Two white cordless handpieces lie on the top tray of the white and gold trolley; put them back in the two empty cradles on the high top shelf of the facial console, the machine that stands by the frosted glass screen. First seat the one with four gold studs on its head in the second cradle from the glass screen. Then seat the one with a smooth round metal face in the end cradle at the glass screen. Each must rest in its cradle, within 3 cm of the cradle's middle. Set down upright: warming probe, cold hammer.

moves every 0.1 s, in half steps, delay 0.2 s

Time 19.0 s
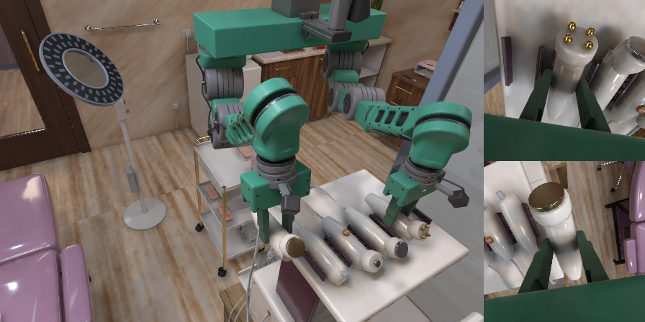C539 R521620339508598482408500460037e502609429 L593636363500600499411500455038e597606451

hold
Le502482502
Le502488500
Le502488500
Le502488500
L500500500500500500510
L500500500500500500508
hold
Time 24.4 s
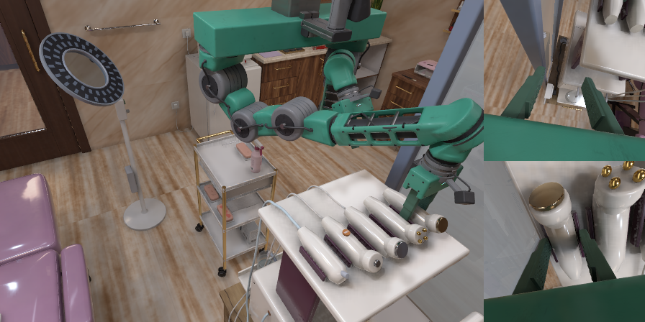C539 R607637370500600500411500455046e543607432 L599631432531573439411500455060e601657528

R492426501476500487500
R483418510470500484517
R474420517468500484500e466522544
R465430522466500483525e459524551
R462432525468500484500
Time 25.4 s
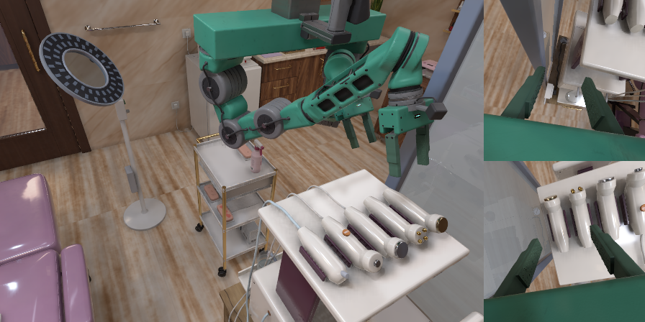C539 R598607376522588459411501455080e532616446 L599631432531573439411500455060e601657527

hold
R500500500
hold
hold
hold
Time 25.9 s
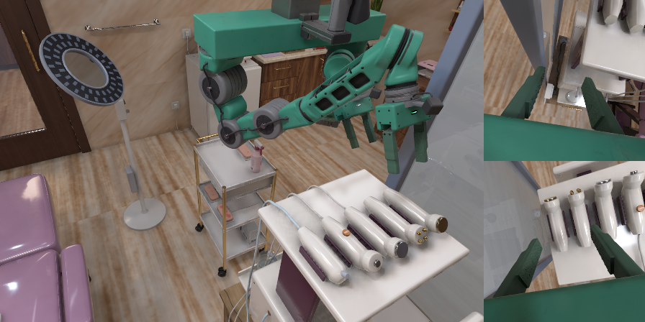C539 R597606377522588457411500455080e531617447 L599631432531573439411500455060e601657527

hold
hold
hold
hold
hold
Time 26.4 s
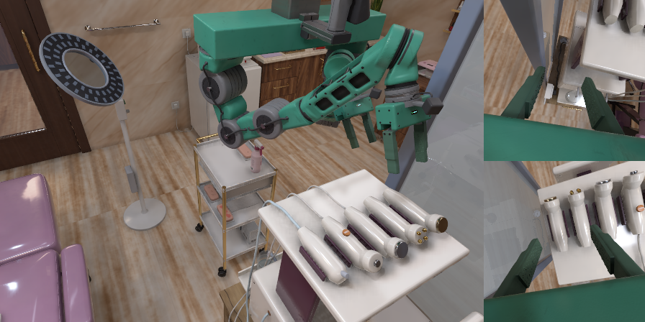C539 R597606377522588457411500455080e531617447 L599631432531573439411500455060e601657527

done
